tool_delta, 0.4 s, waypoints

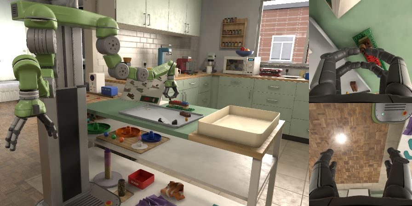R -426 310 771, 0 100 0, 61 0 79, 126, tips 18 -74 147, 18 74 147, -18 74 147, -18 -74 147. L 136 338 1750, 3 100 -7, 92 0 40, 10, tips 19 17 130, 18 -9 130, -18 -6 129, -18 7 129. Base. Camera 407, 1 21 98, 100 -3 0

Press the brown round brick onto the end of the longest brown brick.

R500500500500500500500 L500500508501499501490t500497498i502505497m500503499r500498499 B500500500
